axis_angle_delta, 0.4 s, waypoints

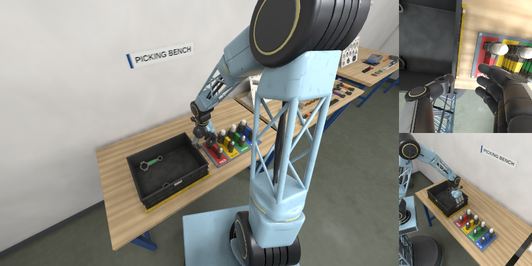R 555 83 986, 3 -6 -100, 46 -88 7, 51, tips 0 -38 176, 30 36 179, 0 36 178, -30 36 178. Base. Camera 18 192 1669, 67 -10 -73, -15 -99 0

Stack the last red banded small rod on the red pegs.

position: -6.3 10.4 0.0; rotation: -0.30 0.39 0.87 3.1; gripper: 6.5; thumb: 0.0 -0.7 0.0; index: 0.0 0.8 0.0; middle: 0.0 0.7 0.0; ring: 0.0 0.7 0.0
base: 0.0 0.0 0.0
